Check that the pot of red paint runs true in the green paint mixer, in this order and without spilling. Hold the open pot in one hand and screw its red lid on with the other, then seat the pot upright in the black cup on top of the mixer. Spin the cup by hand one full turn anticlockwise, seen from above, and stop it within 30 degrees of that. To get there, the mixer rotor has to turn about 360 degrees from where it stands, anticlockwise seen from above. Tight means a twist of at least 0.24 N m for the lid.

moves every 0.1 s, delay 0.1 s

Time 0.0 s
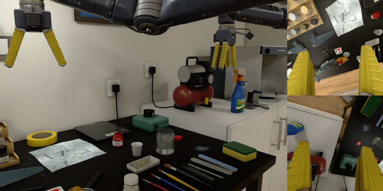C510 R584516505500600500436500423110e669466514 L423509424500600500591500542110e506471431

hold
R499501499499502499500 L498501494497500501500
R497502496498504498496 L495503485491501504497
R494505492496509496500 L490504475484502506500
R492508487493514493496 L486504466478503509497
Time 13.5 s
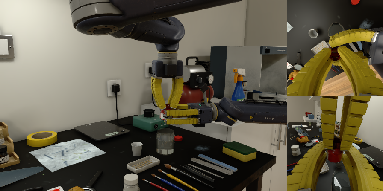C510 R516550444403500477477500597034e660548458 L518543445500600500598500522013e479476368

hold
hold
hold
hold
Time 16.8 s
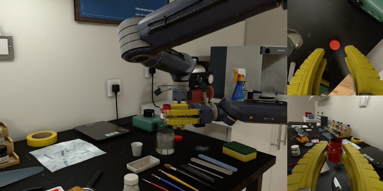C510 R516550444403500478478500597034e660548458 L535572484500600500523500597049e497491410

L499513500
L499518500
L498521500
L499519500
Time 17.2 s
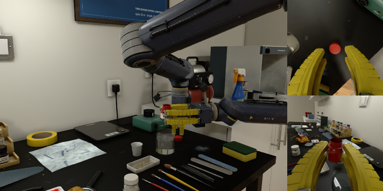C510 R516550444403500478478500597034e660548458 L535579484500600500523500597049e498495410

L499515500
L500510500
L500506500
L500503500
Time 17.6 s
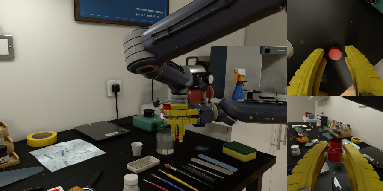C510 R516550444403500478478500597034e660548458 L534584484500600500523500597049e500499410

hold
hold
L500500500500500500460
L500500500500500500460
L500500500500500500460
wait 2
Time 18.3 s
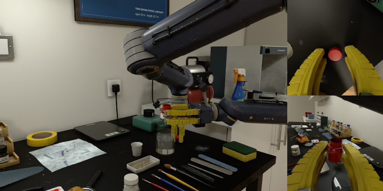C510 R516550444403500478478500597034e660548458 L534585484500600500523500597048e500499410

L500500500500500500461
hold
hold
hold
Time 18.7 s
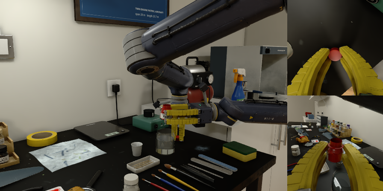C510 R516550444403500478478500597034e660548458 L534585484500600500523500597022e500499410

hold
hold
hold
hold
L500496500
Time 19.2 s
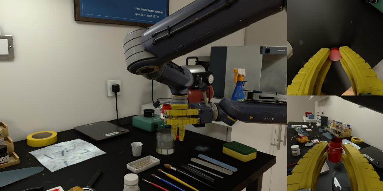C510 R516550444403500478478500597034e660548458 L534585484500600500523500597021e500499410

L500488500500501500500
L500475500500502500500
L500465500500503500500
L499457498500504500500
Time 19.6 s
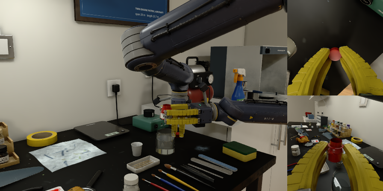C510 R516550444403500478478500597034e660548458 L534579484500600500524500597021e498496410

L498452495499504500500
L496451491499504500500
L494452486499504500500
L492454481499505499500
